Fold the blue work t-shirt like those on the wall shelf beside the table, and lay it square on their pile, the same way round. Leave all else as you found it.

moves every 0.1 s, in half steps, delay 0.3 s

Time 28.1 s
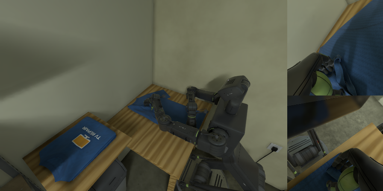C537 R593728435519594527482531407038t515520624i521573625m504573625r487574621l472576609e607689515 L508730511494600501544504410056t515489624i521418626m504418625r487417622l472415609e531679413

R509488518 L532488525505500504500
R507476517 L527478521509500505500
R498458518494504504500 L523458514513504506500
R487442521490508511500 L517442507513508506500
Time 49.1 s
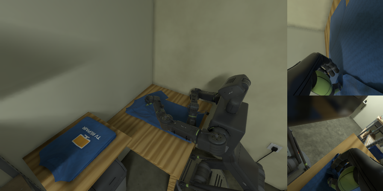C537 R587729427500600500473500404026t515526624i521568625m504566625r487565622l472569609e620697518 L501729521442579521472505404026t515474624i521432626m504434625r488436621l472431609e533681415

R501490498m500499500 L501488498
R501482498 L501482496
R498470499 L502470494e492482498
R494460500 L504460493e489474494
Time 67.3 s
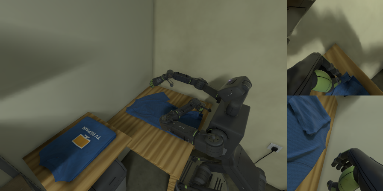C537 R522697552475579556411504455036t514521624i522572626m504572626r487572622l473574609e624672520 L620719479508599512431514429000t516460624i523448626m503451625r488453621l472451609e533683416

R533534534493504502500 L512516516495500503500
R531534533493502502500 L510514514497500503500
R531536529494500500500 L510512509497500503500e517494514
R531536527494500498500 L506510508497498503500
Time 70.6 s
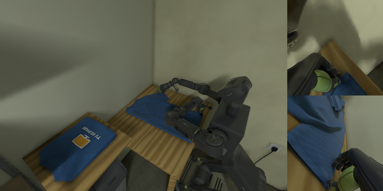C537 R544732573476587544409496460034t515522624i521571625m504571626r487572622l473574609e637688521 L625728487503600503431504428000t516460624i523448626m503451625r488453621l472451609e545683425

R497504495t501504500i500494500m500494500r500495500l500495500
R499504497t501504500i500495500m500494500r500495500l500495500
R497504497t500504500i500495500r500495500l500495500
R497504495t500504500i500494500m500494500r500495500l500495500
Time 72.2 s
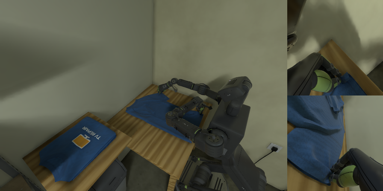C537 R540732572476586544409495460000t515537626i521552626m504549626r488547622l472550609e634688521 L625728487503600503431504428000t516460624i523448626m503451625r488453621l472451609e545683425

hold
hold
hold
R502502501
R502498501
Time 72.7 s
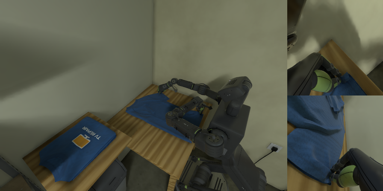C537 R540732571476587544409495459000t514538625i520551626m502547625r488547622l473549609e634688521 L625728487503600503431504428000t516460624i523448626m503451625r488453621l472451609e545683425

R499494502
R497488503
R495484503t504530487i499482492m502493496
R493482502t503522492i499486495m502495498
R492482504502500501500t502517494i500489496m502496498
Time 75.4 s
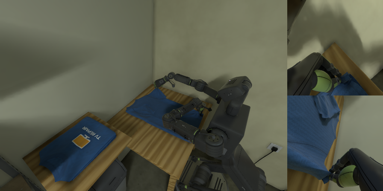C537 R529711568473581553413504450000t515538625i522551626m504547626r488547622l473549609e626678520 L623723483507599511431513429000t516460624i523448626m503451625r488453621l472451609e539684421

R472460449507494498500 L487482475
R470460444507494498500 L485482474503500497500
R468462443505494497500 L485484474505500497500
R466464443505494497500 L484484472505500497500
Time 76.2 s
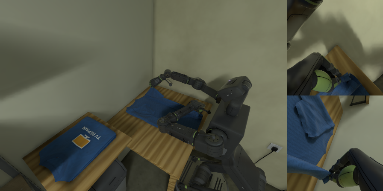C537 R515694546471577557419512443000t515538625i522551626m504547626r488547622l473549609e618671518 L616716473512598518432521430000t516460624i523448626m503451625r488453621l472451609e529684412

R466510443507494498500 L485504474503500497500
R468524443507494498500 L487510475503500497500
R468526443507494498500 L487510475505500497500
R468526443504494499500 L487510475505500497500
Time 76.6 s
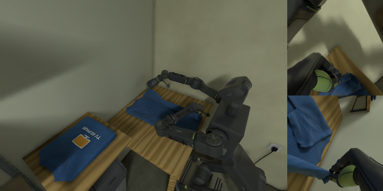C537 R507691534469575559422516439000t515538625i522551626m504547626r488547622l473549609e612667514 L613714468514597521432525431000t516460624i523448626m503451625r488453621l472451609e524685405

R469528446505494497500 L487510477505500497500
R472532449507494498500 L487512477503500497500
R474532452507492498500 L488514477503500497500
R475534454505492497500e476510476 L490514480505500497500
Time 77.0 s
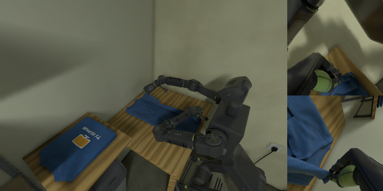C537 R500697522468573561425520437000t515538625i522551626m504547626r488547622l473549609e605669510 L610717463516596524433529432000t516460624i523448626m503451625r488453621l472451609e521689398

R476534457505494497500e474506475 L490514480
R477534459506494500500 L491514482503500497500
R479536462506494500500 L493514483505500497500
R482536465507494498500 L492514485505500497500
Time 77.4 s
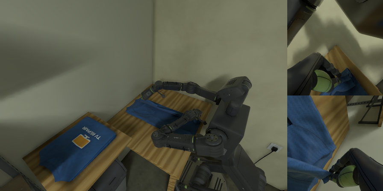C537 R494705512466570562429525434000t515538625i522551626m504547626r488547622l473549609e600672505 L607720458518595527433532433000t516460624i523448626m503451625r488453621l472451609e519693391

R485534470505494497500 L494514486503500497500
R488536473505494497500 L496514486503500497500
R488536477507492498500 L495514488505500497500
R492532480507492498500 L496514492505500497500
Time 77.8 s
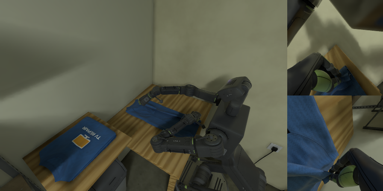C537 R489713505464568564433529432000t515538625i522551626m504547626r488547622l473549609e595674499 L605723455520593530434536434000t516460624i523448626m503451625r488453621l472451609e517696384

R496530486505494497500 L497512495
R497526491504496499500 L499510496503500499500
R499520496504496499500 L501508496503500499500
R501516496503496499500 L501506498503500499500
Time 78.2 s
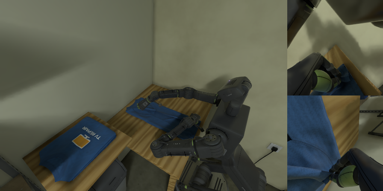C537 R486721500462566565437533430000t515538625i522551626m504547626r488547622l473549609e592678495 L604726453522592533435539435000t516460624i523448626m503451625r488453621l472451609e517699377

R501512496503496499500 L502506501503500499500
R503506499
hold
hold
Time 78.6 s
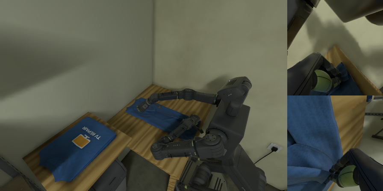C537 R485726499461564566439536429000t515538625i522551626m504547626r488547622l473549609e591680493 L604728453523591535435541436000t516460624i523448626m503451625r488453621l472451609e517701375

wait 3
R504496501 L504498501
hold
hold
R502498501
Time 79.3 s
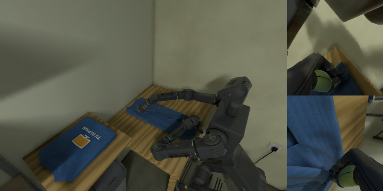C537 R485727499461564566440537429000t515538625i522551626m504547626r488547622l473549609e591681493 L604729453524591535435541436000t516460624i523448626m503451625r488453621l472451609e518702374

hold
Rm501496498r499501500l500501500 Lt503471486
R504496499495500503500t501507497i499499499m500506500r499508501l498507501 Lt501481492i497511496m501500498r499494501l499494501
R506496502491498503500t500488500i500519503m500523503r498527503l497523502 L501500498t500502498i499495499m501488500r499486501l498486502
R505496504489498503500t500475500i500529500m500533501r498533500l499531501 L501498498t499517500i499483499m501481501r499478501l500479501
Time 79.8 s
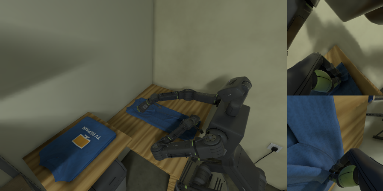C537 R485727499461564566440536429000t515538625i522551626m504547626r488547622l473549609e591681493 L604729453524591535435542436000t516460624i523448626m503451625r488453621l472451609e518702375

R506496502489496503500t500471500i499525499m500526500r500524499 Lt500521501i499483500m500485500r500482500l501483500
R504496501489496503500t500482499i499514498m500512497r502510498 L501496498i499485499m500487500r501490499
R506496502489498503500i500507499m500506498r502505499l502507498 L501498496t500507501m500494500r501495499l501494499
R506496502491498503500 L501498496t500501500i500498499
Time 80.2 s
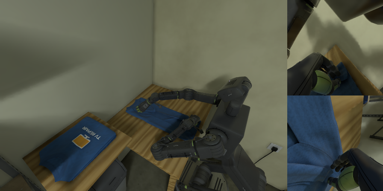C537 R486727500459568561440530426034t515523625i522571628m504572628r486574624l470574612e592682495 L604729453524591535435541436014t515467623i522439626m504437626r487436622l471434611e518702374

R506496502491496503500 L501496498m500499500
R504496501489496503500 L498488499497498501500e494484506
R504496501489498503500 L498480499492496504500
R506496502489498503500 L498474499487494506500
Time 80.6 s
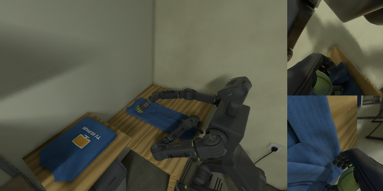C537 R487726500456571554442523422055t515511624i521582626m504582625r488582622l472584609e594683496 L604728452524591535435541436034t515478625i521429625m504429626r488428621l472426609e517702374

R505496504489498503500 L497470501487494508500
R505498504489496503500 L496466501487494508500
R506496502489496503500 L496464501485494508500
R506496502491498503500 L496464501483492507500
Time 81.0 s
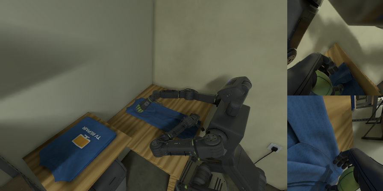C537 R487726500453575547443515419056t515511624i521582626m504582625r488582622l472585609e595684498 L602724452519594530436535431034t515478624i521429625m504429625r488428621l472426609e516698377

R504496501491498503500 L496464501484492510500
R504498499489496503500 L496466501484494510500
R504496501489496503500 L496468501485494508500
R504496501489498503500 L496472501487494506500
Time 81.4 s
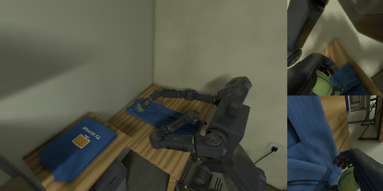C537 R487726500451577540444507417056t515511624i521582626m504582625r488582622l472585609e597686498 L601717452513597519439523425034t515478624i521429625m504428625r488428621l472426609e515689385

R504496501491498503500 L497478501492496506500
R504498499493498502500
hold
R503498499
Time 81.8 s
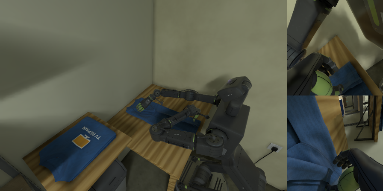C537 R488726500448579532446498416056t515511624i521582626m504582625r488582622l472585609e597687499 L599711452506599510441512420034t515478624i521429625m504428625r488428621l472426609e516679392

L501498498
R503496499t500506500i500495499m500494500r500494500l500494500 L499496497
R503488499i500489499m500489500r500489500l500489500 L487492496498494499500
R503482499501502498500t500506500i500493500m500493500r500495500 L475488492498488499500
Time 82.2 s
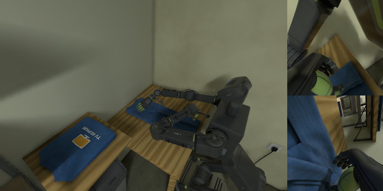C537 R488726500448580529447496415056t515511624i521582626m504582625r488582622l472585609e598688499 L599710453506599509441511420034t515478624i521429625m504428625r488428621l472426609e516677394

R503478499499504497500t500504500i500496500m500495500r500495500l500496500 L467484491499486502500
R503476497499504497500t500504500i500498500m500498500l500499500 L463484492499486502500
R503474497499502497500t500504500 L458484493497484501500
R503476499499502497500t500501500i500501500m501500500l500499500 L454482492497484501500
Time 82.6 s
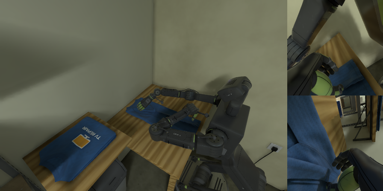C537 R488724501449580530446497416042t515517624i521574625m504573625r488575622l472575609e598687499 L595708452505600508446510416034t515478624i521429625m504428625r488428621l472426609e514676391

R504476499499504497500t500506499i500497500m500498500e498480506 L449482494497482501500
R504476499499504497500t499500500i500501500m500499500 L447486495497482501500
R504476499497502497500t500507499i500496500m500498500 L444486497497480501500
R504478499497504497500t500499500i499500500m500501500 L440488497497480501500
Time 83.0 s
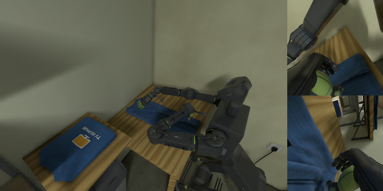C537 R489719500451582530444497417037t515520624i521573625m504572625r488572622l472574609e597684500 L585705450504600507456508410034t515478624i521429625m504428625r488428621l472426609e511673383

R504478501497506497500i500499500m500501500 L433492499497478501500
R506482502497510497500i500501500 L430494501497476501500e492492453
R508482507493516496500t500499501 L424496501497472501500e493492451
R512482514491524495500 L417498503499470502500e496494453
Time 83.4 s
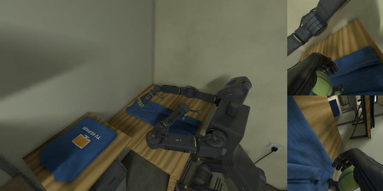C537 R489714501454583530441497419032t515524624i521570625m504571625r488572622l472574609e597681501 L572702450502600506470506405034t515478624i521429625m504428625r488428621l472426609e509671374

R518482523489528494500 L408498504500468500500
R520482528489530494500 L401498506500466500500
R523488533489530494500 L400500510500464500500
R524486535489530494500 L403496515501464503500
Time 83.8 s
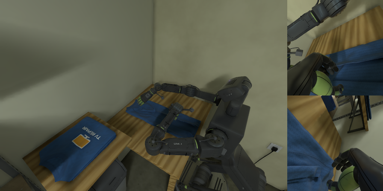C537 R491711503461587532430495429034t515522625i521571625m504572625r488572622l472574609e598678502 L553702450500600505491505401034t515478624i521429625m504428625r488428621l472426609e508669364

R526488536489530494500 L407496520499464502500
R523490533489530494500 L412498526499466502500
R521496532487532494500 L420500533502468501500
R519498531487534496500 L426504535502470501500
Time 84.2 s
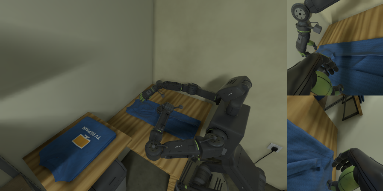C537 R496709510473591532415493447034t515522625i521571625m504572625r488572622l472574609e602676506 L531702453499600505519505402034t515478624i521429625m504428625r488428621l472426609e508670357

R517500533486534498500 L428506535499472502500
R516500535486534498500 L429510536499474502500e500494538
R514500534486534498500e503496503 L434512535500474500500
R515500532486534498500e501492503 L438514535502474501500
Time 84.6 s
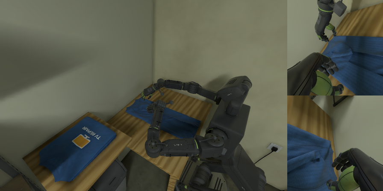C537 R500708517482594529406492467034t515522625i521571625m504572625r488572622l472574609e605675509 L515703459499600505539505408034t515478624i521429625m504428625r488428621l472426609e508670361

R512498529486532498500e498488499 L442512536501474503500
R510506526486532498500e495496496 L447516533499476502500
R508504521488530498500 L452512533500480500500
R508504520489528501500 L454512531502484501500
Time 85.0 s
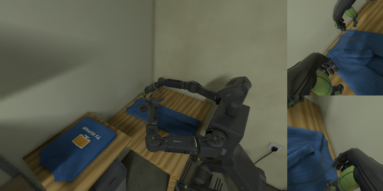C537 R504709525491597521400492497034t515522625i521571625m504572625r488572622l472574609e606674510 L498707468498600504558505419034t515478624i521429625m504428625r488428621l472426609e508670369

R507504517491528501500 L459512529502486501500
R508506515493528502500 L464510528499488502500
R506506513493526502500 L467510529499490502500
R506508513491524501500 L470510528500490500500
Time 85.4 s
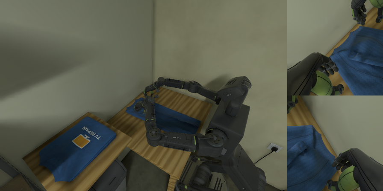C537 R506711530496599513402493520034t515522625i521571625m504572625r488572622l472574609e606673510 L487710475497600504569505428034t515478624i521429625m504428625r488428621l472426609e510670378

R505508512492524499500 L473510525500490500500
R503508509494522500500 L476510524500490500500
R502506507496520501500 L478510522500492500500
R504508508496520501500 L481508521500492500500
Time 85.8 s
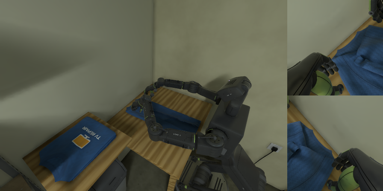C537 R507713533497600508408494539034t515522625i521571625m504572625r488572622l472574609e606674510 L479713482497600503575504434034t515478624i521429625m504428625r488428621l472426609e513671388

R504506508493520502500 L483508520500492500500
R503506505495516503500 L486506517500492500500
R502502501497510501500 L493502510
hold
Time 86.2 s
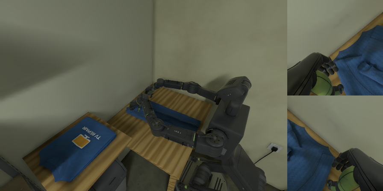C537 R507715535498600504416496554034t515522625i521571625m504572625r488572622l472574609e604674509 L474715487498600502579503439034t515478624i521429625m504428625r488428621l472426609e516672396

hold
R501496498
hold
hold
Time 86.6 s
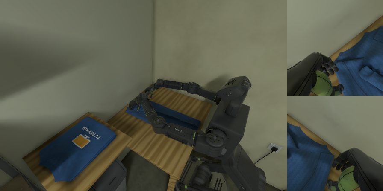C537 R507716535497600502419497559034t515522625i521571625m504572625r488572622l472574609e604675508 L472716489498600502581503441034t515478624i521429625m504428625r488428621l472426609e519671401

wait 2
R503498497 L501498496
L502496494
R503498497
hold
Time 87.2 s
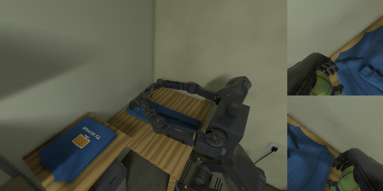C537 R507716535497600502419496559034t515522625i521571625m504572625r488572622l472574609e604675508 L472716489497600502581503441034t515478624i521429625m504428625r488428621l472426609e519671401

L503498499
hold
B503500501
B513498502
B526497505
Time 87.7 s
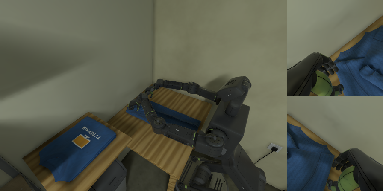C537 R507716535497600502419496559034t515522625i521571625m504572625r488572622l472574609e604675508 L472716488497600502581503441034t515478624i521429625m504428625r488428621l472426609e519671400

L496504505500500500500 B536496507
B541495508
B540495507
L504494495 B533496506
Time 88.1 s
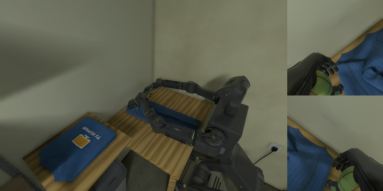C537 R503715537496600502419496558034t515522625i521571625m504572625r488572622l472574609e599675511 L468715490497600502581504442034t515478624i521429625m504428625r488428621l472426609e515672404

B522498504
B509499502
hold
R506494496
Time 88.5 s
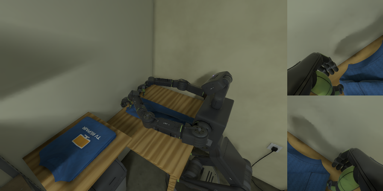C537 R486717548497600501418497557034t515522625i521571625m504572625r488572622l472574609e585675523 L452717500498600501583503444034t515478624i521429625m504428625r488428621l472426609e502672413

hold
hold
hold
hold
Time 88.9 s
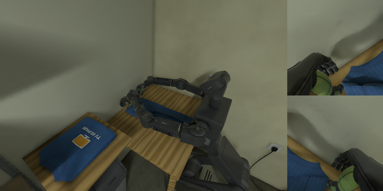C537 R485715548497600502417496556034t515522625i521571625m504572625r488572622l472574609e583675525 L452715500497600502583504444034t515478624i521429625m504428625r488428621l472426609e500671413

hold
hold
hold
R501520503499500497500 L499520497499500497500
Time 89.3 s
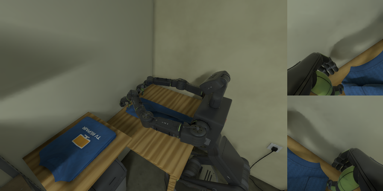C537 R484716548497600502417497556034t515522625i521571625m504572625r488572622l472574609e582675524 L451716501497600502583503444034t515478624i521429625m504428625r488428621l472426609e501672414

R501542504496500494500 L497542497496500494500
R499548504496500492500 L497548495496500492500
R499542504497500495500 L497540495497500495500
R501534503497500495500 L499534496497500497500
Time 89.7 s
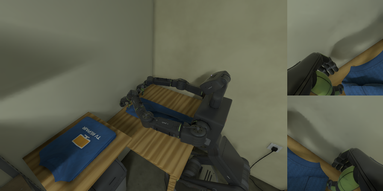C537 R485717549498600501417497556034t515522625i521571625m504572625r488572622l472574609e582675524 L451718500498600502583503444034t515478624i521429625m504428625r488428621l472426609e501672414

R504526501 L499526496499500497500
R503520499 L501520498
R503516499 L503514499
R503510499 L503508499
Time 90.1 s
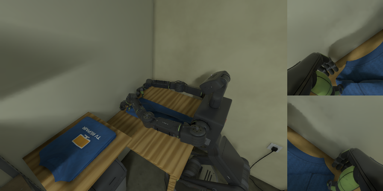C537 R484728550503600498417503556034t515522625i521571625m504572625r488572622l472574609e578678520 L450728500502600498583497444034t515478624i521429625m504428625r488428621l472426609e503676417

R503504499 L501506496
hold
hold
hold
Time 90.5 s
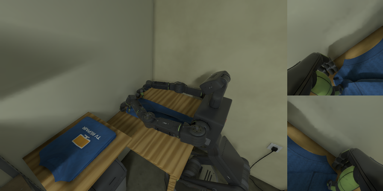C537 R484732550503600498417503556034t515522625i521571625m504572625r488572622l472574609e578680519 L450731500503600498583497444034t515478624i521429625m504428625r488428621l472426609e504678418

R503502497t500506500i500496500m500495500r500494500l500495500 L503502497t499495500i500504500m500505500r500504500l500505500
R506502494 L506504496
R508502494t500506500i500496500m500495500r500494500l500495500 L506504494m500505500r500504500l500505500
R508504496t501506500i500496500m500495500r500494500l500495500 L505504491t500495500i500504500m500505500r500504500l500505500
R508504496t501506500i500496500m500495500r500494500l500495500 L504504493m500505500r500504500l500505500
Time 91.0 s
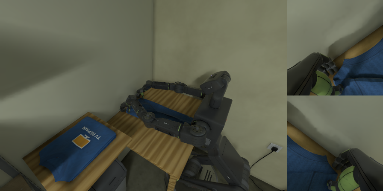C537 R484732550503600498417503556033t515523625i521571625m504571625r488571622l472573609e578680518 L450732500503600498583497444033t515477624i521429625m504429625r488429621l472427609e504678418

R508504496i500496500m500495500r500494500l500495500 L506504494t500496500i500504500m500505500r500504500l500506500
R508504496t500507499i500495500m500495500r500494500l500494500 L506504494t500496500i500504500m500505500r500504500l500506500
R508504496t500507499i500495500m500495500r500494500l500494500 L504504493t500496500i500504500m500505500r500504500l500506500
R506504496i500495500m500494499r500494500l501494500 L504504493t500496500i500504500m500505500r500504500l500506500
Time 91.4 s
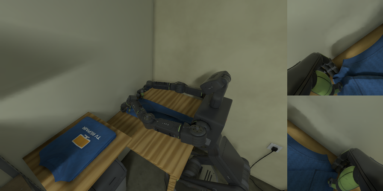C537 R486732549503600498417503556021t515529625i521565625m504564625r488563622l472566609e579681520 L451732499503600499583497444022t515472624i521434625m504436625r488434621l472434609e503679417

R508504496t500506500i500495500m500494499r500494499l501494500 L506504494t500496500i500504500m500505500r500504500l501506500
R508504496i500495500m500494499r500494499l500494500 L506504494t500496500i500504500m500506500r500504500l501506500
R508504496t500506500i500494500m500494500r500494500l500494500 L506504494t499496500i500505500m500506500r500504500l500506500
Rt500507500i500494500m500494500l500494500 Lt499496500i500505500m500506499r500504500l500506500
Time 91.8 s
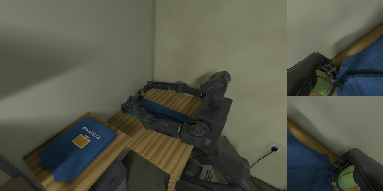C537 R486732548503600498417503556011t514534625i521559625m504560626r488556622l472559609e581681521 L452732498503600499583497444012t515468624i521439625m504442626r488439621l472441609e503679415

Rt500507499i500494499m500494499r500497500 Lt499495500i500505500m500507499r500504500
Rt500508499i500493499m500492499 Lt499495500i500506500m500507499r500505500
Rt501509497i499495498m500496498 Li500507500r500505500
Rt502521492i499489496m501494496 L501506496t499499499i500508498r500505500
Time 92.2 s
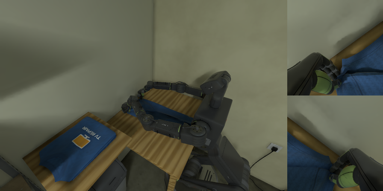C537 R487732547503600498417503556002t515538625i521554626m504555627r488549622l472551610e582682522 L453732498503600499583497444004t516464625i521443626m504447626r488444621l472448610e502679414

Rt503532486i498483493m501491495 Lt500491498i499506498m501505498r500505500
Rt504535484i498481492m501490495 Lt501478493i498511496m501508496
Lt503467486i498514493m501510494
Lt504464483i498517492m501512493
